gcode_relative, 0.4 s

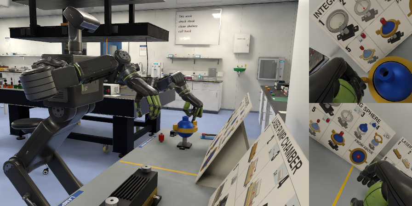R 468 -227 194, 1 0 -100, 100 -10 1, 39, tips 15 20 124, 21 74 125, 4 74 125, -13 74 122, -28 77 109. L 599 95 111, -2 0 -100, -98 18 1, 0, tips 21 -44 80, 17 -46 124, 6 -44 75, -10 -40 67, -22 -39 60. Base. Camera 735 -1070 379, -27 95 -16, 96 28 2

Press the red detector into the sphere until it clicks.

T1 G91 G1 X0.2 Y-0.7 Z-0.2 A0.0 B0.0 C0.0 S39.0
T2 G91 G1 X25.2 Y-79.8 Z-0.4 A0.0 B0.1 C0.0 S0.0
